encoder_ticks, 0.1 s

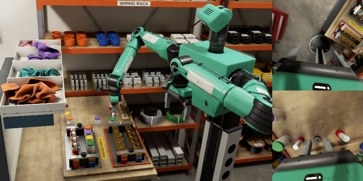R joints 74 96 -113 121 -111 56 57, 318 -510 48, 1 1 -100, -43 -90 -1, 42. L joints 106 43 -83 129 110 -97 88, 400 140 395, 0 0 -100, 0 -100 0, 110. Torso joints 770. Base. Camera 1224 999 1039, -52 -74 -43, -83 55 6
2891,3144,759,3425,785,2679,2691,42,3249,2535,1109,3514,3303,949,3048,110,770,0,0,2048

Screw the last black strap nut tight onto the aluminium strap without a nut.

2879,3132,750,3415,772,2659,2702,42,3249,2536,1109,3514,3303,949,3049,110,770,0,0,2048
